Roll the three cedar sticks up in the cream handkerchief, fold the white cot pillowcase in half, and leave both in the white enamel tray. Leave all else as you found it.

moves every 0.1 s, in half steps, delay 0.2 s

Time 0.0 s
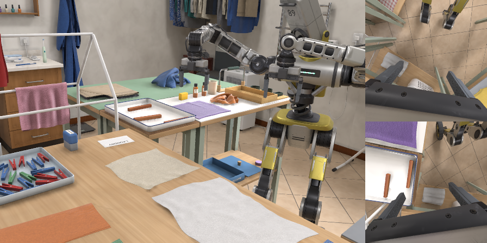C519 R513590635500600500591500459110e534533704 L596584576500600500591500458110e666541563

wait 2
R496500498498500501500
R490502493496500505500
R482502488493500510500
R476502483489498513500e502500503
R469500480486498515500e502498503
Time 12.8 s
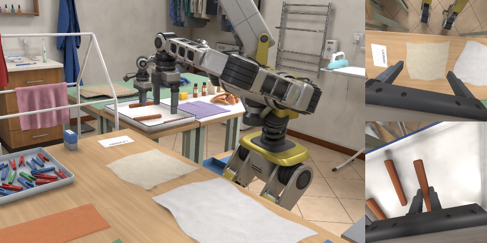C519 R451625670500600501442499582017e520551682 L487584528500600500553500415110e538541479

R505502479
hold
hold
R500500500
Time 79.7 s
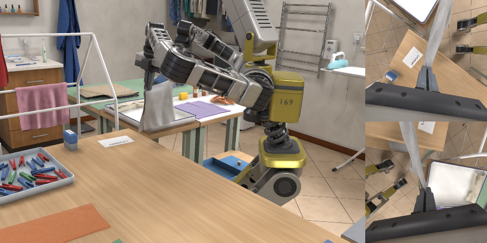C519 R492577619482598503412483544002e528540682 L468577571487598513588517455002e496541497

R499500498 B502500493
B506500482
L500500503 B511500467
R501500504 B516499454
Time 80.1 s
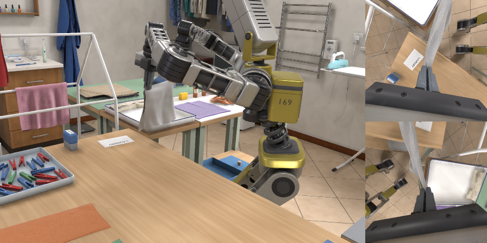C519 R492577622482598504414482548002e530540683 L466577576488598514586517452002e492541499

R501500504 L497502502 B520499443
B522499434
B524498430
L500500500 B524498429
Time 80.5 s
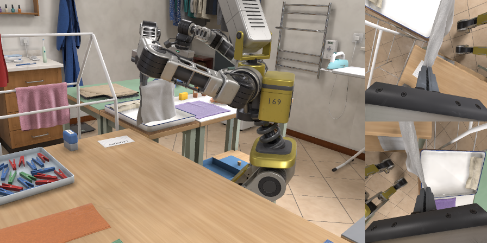C519 R492577638483598506422482561002e541540693 L459577596490598515578517439002e472541518

R501500502 B523499432
B521499438
B518499447
B514499459
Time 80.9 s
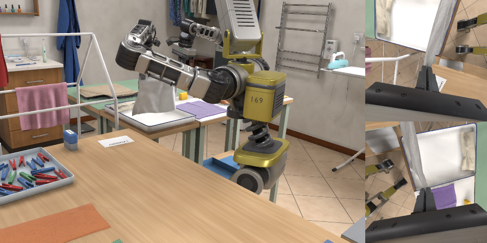C519 R498577660485598510438483577002e556540702 L456577627494598517562517423002e453541545

L500500497 B509500473
B504500488
R499498498 L498500494
R499500498
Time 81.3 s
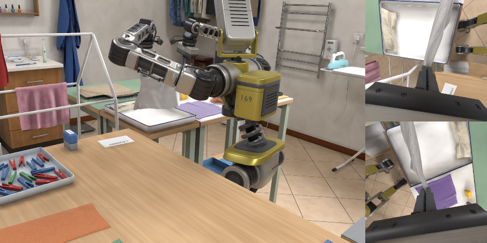C519 R501577666485598511444483581002e563540704 L457577636495598517556517419002e446541558

hold
L498500501
hold
hold
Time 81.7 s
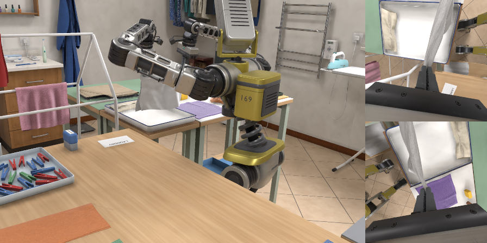C519 R500577666485598511444483581002e563540704 L457577635495598517557517419002e446541557

R500500500 L500500500500500500500
hold
hold
hold
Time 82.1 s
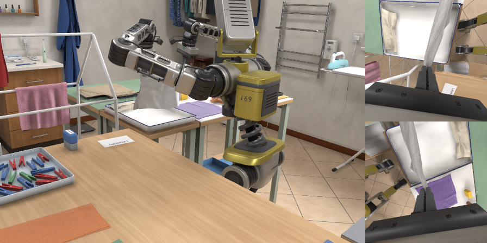C519 R500577666486598511444483581002e563540704 L457577635495598517557517419002e446541557

R480506524504500502500 L479506522504500502500
R458512547506498505500 L458512544506498505500
R445516561507498507500 L447518557507498507500
R443516565510498507500 L445518561509498509500
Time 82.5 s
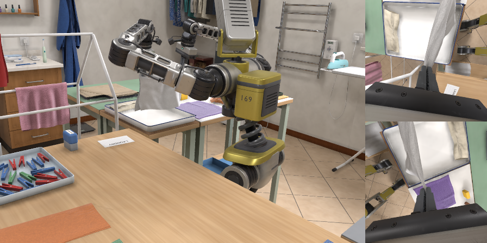C519 R496579671484598513443480580002e562541704 L452579640494598520557520420002e446542560

R441516566512500506500 L441516562511498509500
R443518568510500507500 L441516562511498509500
R443518568510498507500 L441518562510498507500
R444516567510498507500 L444516562509498509500
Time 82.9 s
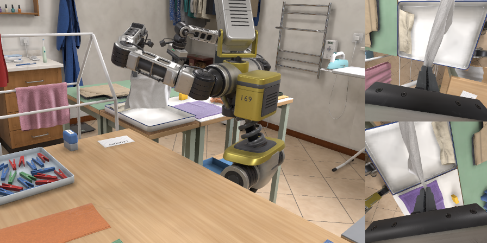C519 R482583687478595520444471577002e559545704 L439583655488595527557529423002e447546569

R450512557510498507500 L449514553509498509500
R461512545509498506500 L460510541507500507500
R473508531 L472506527506500505500
R484504519504500502500 L483504517
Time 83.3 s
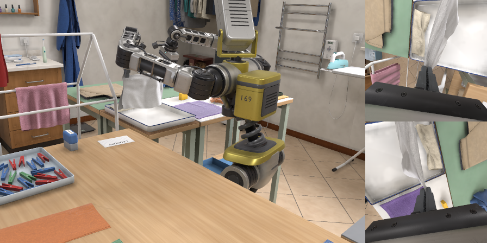C519 R473586697474593525444464575002e555547704 L430586665484593532556535425002e449548578

R493502510 L490502507
hold
hold
hold
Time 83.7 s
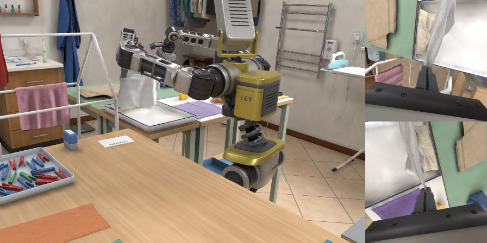C519 R470586699473593527444463574002e554548703 L428586667483593533555537425002e450549579

hold
hold
hold
hold
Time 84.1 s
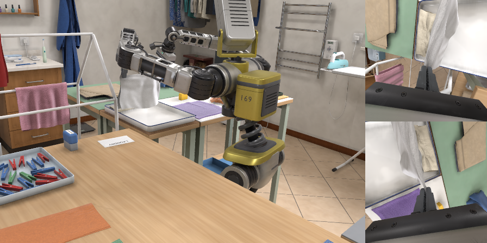C519 R470586699473593527444463574002e554548703 L428586667483593533555537425002e450549579

hold
hold
hold
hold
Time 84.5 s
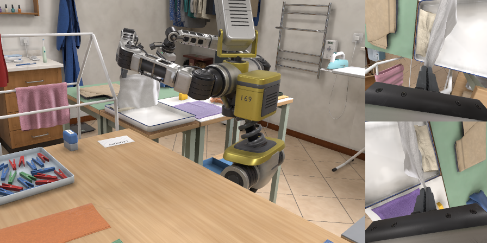C519 R470586699473593527444463574002e554548703 L428586667483593533555537425002e450549579

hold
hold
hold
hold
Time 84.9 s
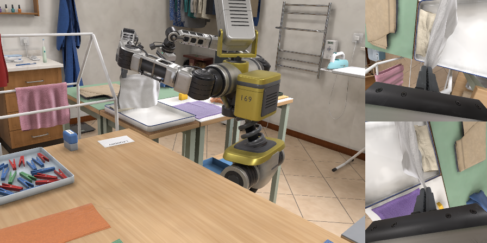C519 R470586699473593527444463574002e554548703 L428586667483593533555537425002e450549579

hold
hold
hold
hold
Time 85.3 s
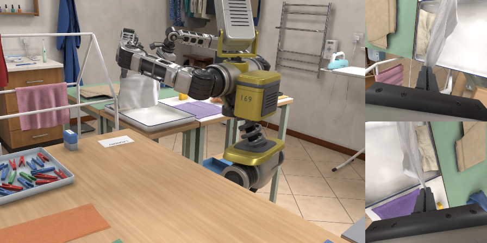C519 R470586699473593527444463574002e554548703 L428586667483593533555537425002e450549579

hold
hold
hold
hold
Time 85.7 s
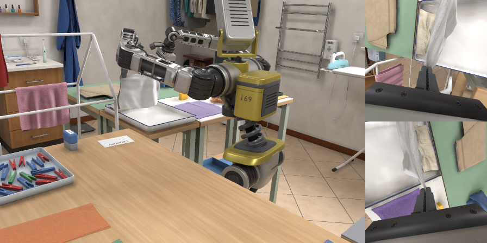C519 R470586699473593527444463574002e554548703 L428586667483593533555537425002e450549579

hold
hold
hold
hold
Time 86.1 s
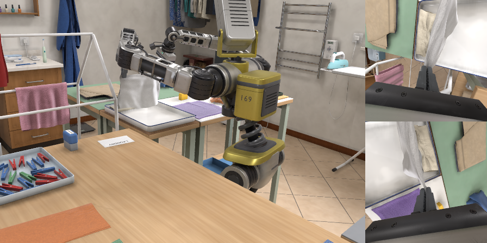C519 R470586699473593527444463574002e554548703 L428586667483593533555537425002e450549579

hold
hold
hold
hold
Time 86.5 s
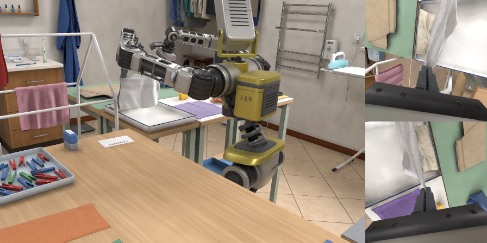C519 R470586699473593527444463574002e554548703 L428586667483593533555537425002e450549579

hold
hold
R514520502501502502500 L510520500502500503500
R526542501505502504500e529512516 L522542499505500504500
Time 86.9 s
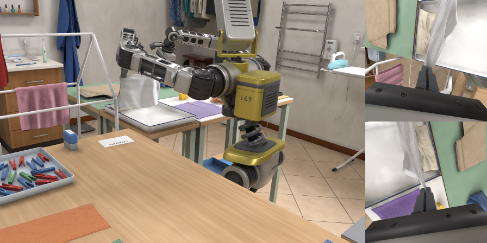C519 R470586699473593527444463574002e554548703 L428586667483593533555537425002e450549579

R531552492505502504500e532514517 L527552490505500504500
R532552480504502502500 L528552478
R534552469 L528552468501500502500
R532552462501500502500 L528552460501500502500
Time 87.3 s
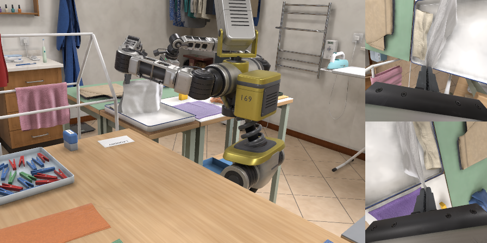C519 R477598696471591530446459573002e559551707 L434598665480591536554541427002e446553574

R531550461 L529552458501500502500e486512453
R533552460503502500500 L529550455501500502500
R533552460503502500500 L529550455501500502500
R533552460 L530552456
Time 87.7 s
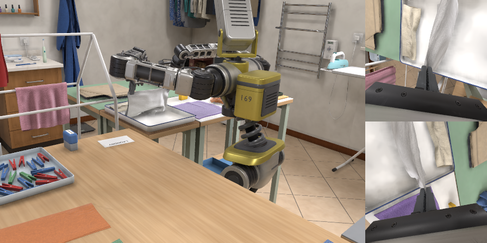C519 R483607689470590531447457573002e561555708 L440607657479590538553543427002e443557565

R532550458501500502500 L529552458501500502500
R532550458 L529552458
R532550458503500500500 L529550455501498502500
R531552461 L530550456
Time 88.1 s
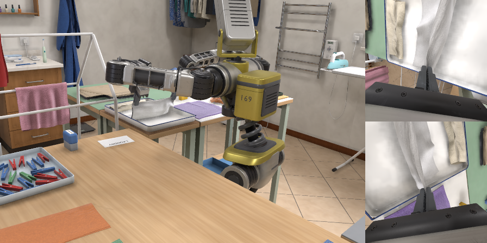C519 R489618680469590532447456573002e561560708 L446618648479590539553544427002e442561557

R529548462501500502500 L528548460501500502500
R526542467501500502500e483516493 L523544464501500502500
R522538472503500500500 L520538469501500502500
R518532477 L515532477501500502500
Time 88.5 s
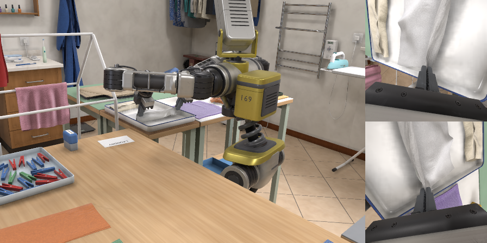C519 R495628672469589533447454572002e558565708 L452629640478589540552545428002e441566551

R512522486499500498500 L510522483499500498500
R507508493495502496510 L503508490493498497510
R507502493489502491500 L504502492487498492500
R506502491482500488512 L507500493482500488512
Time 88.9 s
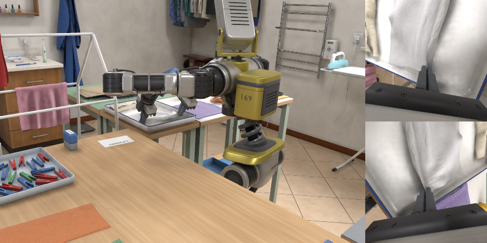C519 R498633668471590532447457573012e556567707 L455633636479590537553543427012e441568549

R506502491477500485500 L506500491477500485500
R507502490473500480500 L507502490473500480500
R511504487469500478500 L510504486471500479500
R512506482471500479500 L514506482471500479500
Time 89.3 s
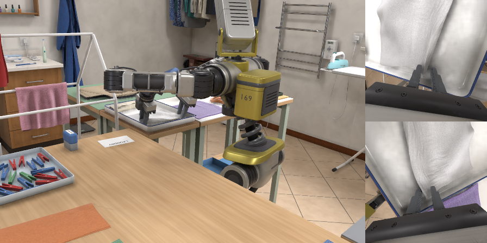C519 R500634666481597517443475578024e559567708 L456634634489597523557525422024e441566554

R515506480476500483500 L518504480474500481500
R515504477481500487497 L517504478482500486497
R515502480489500491500 L515504480490500493500
R513502484 L513502481
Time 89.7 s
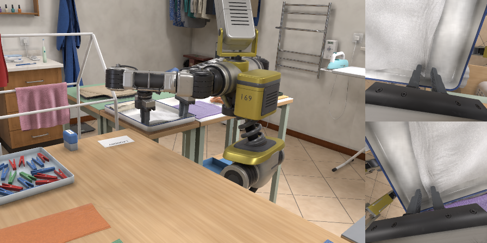C519 R503635662494600498441498581021e560569709 L459635630503600505559502419021e442566558

R507500490e501502502 Le500492493
R504500495e501498502 L500500497
Re501496502 L500500500
hold
